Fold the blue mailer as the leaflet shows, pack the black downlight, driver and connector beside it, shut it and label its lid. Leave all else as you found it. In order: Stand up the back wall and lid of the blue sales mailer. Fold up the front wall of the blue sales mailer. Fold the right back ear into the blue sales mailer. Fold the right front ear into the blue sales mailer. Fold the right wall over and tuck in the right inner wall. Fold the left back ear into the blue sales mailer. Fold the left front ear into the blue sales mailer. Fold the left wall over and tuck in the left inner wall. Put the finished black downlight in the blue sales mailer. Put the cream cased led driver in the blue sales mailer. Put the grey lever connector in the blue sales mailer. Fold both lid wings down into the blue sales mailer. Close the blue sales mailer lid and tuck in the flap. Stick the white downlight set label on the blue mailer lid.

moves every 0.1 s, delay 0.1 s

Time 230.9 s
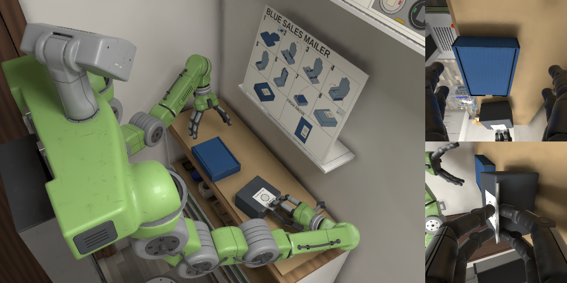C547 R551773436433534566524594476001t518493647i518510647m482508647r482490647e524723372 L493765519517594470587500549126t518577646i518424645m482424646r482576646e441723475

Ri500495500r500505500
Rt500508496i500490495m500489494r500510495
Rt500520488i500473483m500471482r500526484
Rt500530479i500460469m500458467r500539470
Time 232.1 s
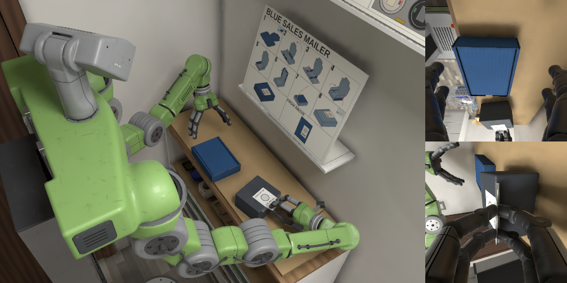C547 R550773436432534566525594477000t519497646i518506646m482504646r482495645e525723372 L493765519517594470587500549126t518577646i518424645m482424646r482576646e441723475

hold
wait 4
R497492501
R494485504499500499500
R491480506
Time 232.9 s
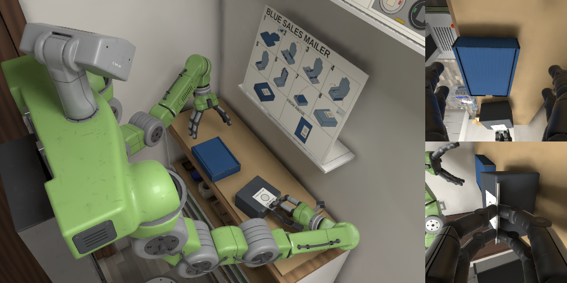C547 R550772436432534566524594477000t519497646i518506646m482504646r482495645e524723372 L493765519517594470587500549126t518577646i518424645m482424646r482576646e441723475

R490479507
R490477507e491497502
R492476506501500501500e494497502
R495475504503500503500
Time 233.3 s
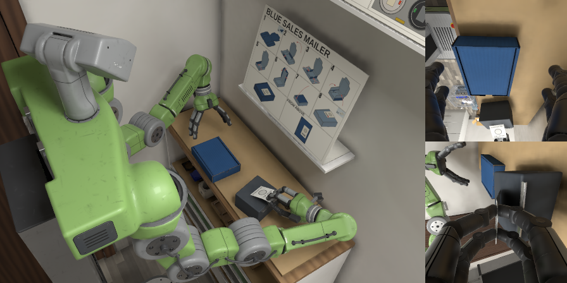C547 R547763439433535565526594476000t519497645i518506646m482504646r482495645e518722372 L493765519517594470587500549126t518577646i518424645m482424646r482576646e441723475

R498476501504500505500
R499484499
R500493499
hold
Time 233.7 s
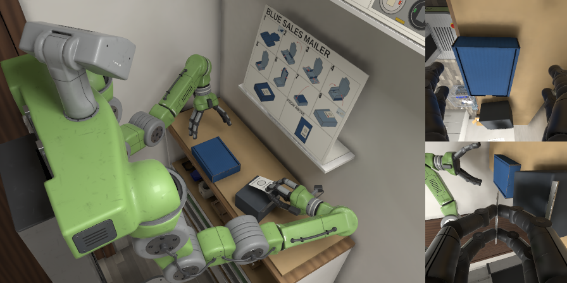C547 R546755440432530567521595479000t519497645i518506646m482504646r482495645e518719372 L493765519517594470587500549126t518577646i518424645m482424646r482576646e441723475

R499499499501500500500
hold
R496500501t500528481i500461470m500460469r500537472 L498500500499500499500t500495501i500502501m500503501r500497501
R480501510498500501500t500522486i500467478m500467477r500530480 L497502502493500496500t500489501i500508501m500509501r500492501
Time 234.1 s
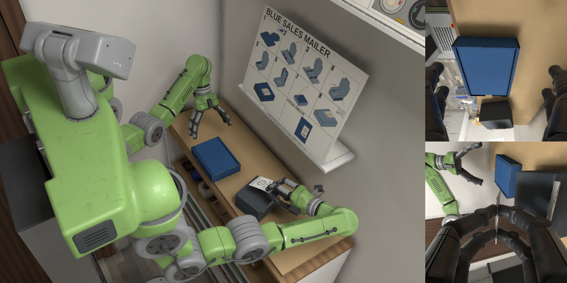C547 R546755440432529567521596479000t519497645i518506646m482504646r482495645e518719372 L493765519517594470587500549126t518577646i518424645m482424646r482576646e441723475

R462503520496499501500t500518490i500473484m500473483r500524486 L496505505487500493500t500486501i500511501m500512501r500488501
R453504528493500501500t500515492i500477487m500476487r500521489 L495506507484500491500t500489500i500512500m500512500r500488500
R453504532491501500500t500513493i500480489m500479489r500518491 L494506508484499490500t500492500i500512500m500511500r500489500
R457504534490501499500t500512494i500482490m500481490r500516492e473512507 L496503505490499493500t500495500i500512500m500511500r500489500e498488514
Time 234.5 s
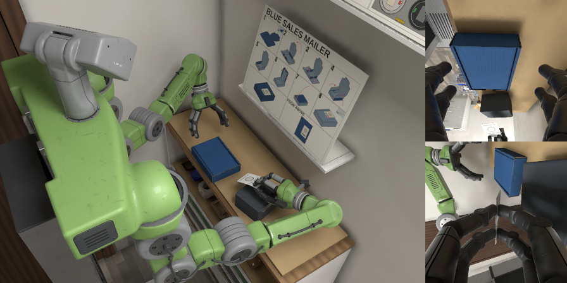C547 R531756449431534564520594472000t519496646i518507646m482504646r482494646e504724374 L492767521526585454587500549108t518561647i518437647m482438647r482562647e440721483

R461504536489502499500t500511495i500483492m500483491r500514493 Lt500496500i500512500m500512500r500489500e499490506
R465504538488503498500t500510495i500484492m500484491r500513493 L500499497500500500500t500496500i500512500m500511500r500489500
R469504540488504496500i500485492m500485492r500513494 Lt500494500i500512500m500511500r500489500
R473503544489506493500t500510495i500486493m500486493r500513494 Lt500492500i500512500m500512500r500488500
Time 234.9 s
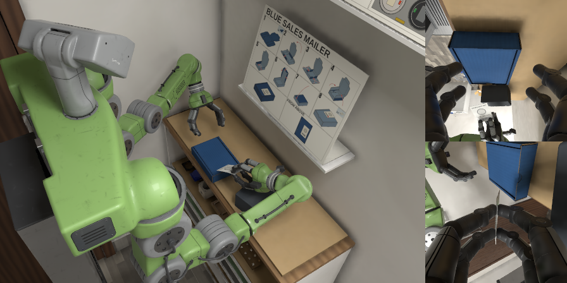C547 R515759464434546560522587457000t519496646i518507646m482504646r482493646e496726379 L492767522529581449587500550087t518555647i518452647m482452647r482549647e439718484

R476504548490507491500t500509495r500512494 Lt500491500i500512500m500512500r500488500
R480504550491508489500m500487493 L499499500t500491500i500512500m500512500r500488500
R484503552493509487500t500509496m500487494r500512495 Lt500491500i500512500m500512500r500488500
R488503552497510484500i500487494 Lt500492500i500512500m500512500r500488500
